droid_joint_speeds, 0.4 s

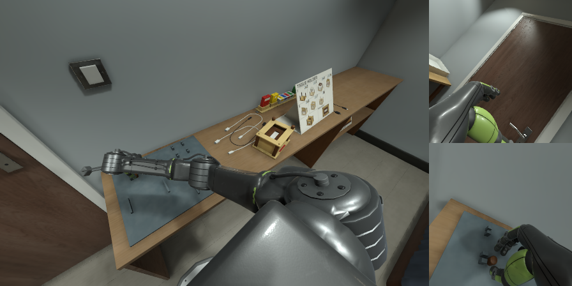R joints 53 -1 -56 56 7 -79 70, 620 -24 43, 0 -1 -100, 93 -38 0, 27, tips 15 26 125, 24 68 126, 6 68 125, -10 40 66, -22 39 60. L joints -47 11 74 143 108 -25 31, 255 438 387, 90 -44 0, -42 -85 -33, 96, tips 15 12 123, 21 -106 124, 4 -106 125, -13 -107 122, -28 -104 102. Torso joints 423. Base. Head -40 45. Camera 83 -50 634, 54 -45 -71, -64 -77 0

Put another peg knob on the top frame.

[0.00, 0.00, -0.09, -0.09, 0.04, 0.10, 0.06, 0.72, 0.000, 0.000, 0.000, 0.000, 0.000, 0.000, 0.000, 0.000, 0.000, 0.000, 0.000, 0.000, 0.000, 0.000, 0.000, 0.00, 0.00, 0.00, 0.00, 0.00, 0.00, 0.00, 0.00, 0.000, 0.000, 0.000, 0.000, 0.000, 0.000, 0.000, 0.000, 0.000, 0.000, 0.000, 0.000, 0.000, 0.000, 0.000, -0.001, 0.000, 0.000, 0.000, 0.00, 0.00]
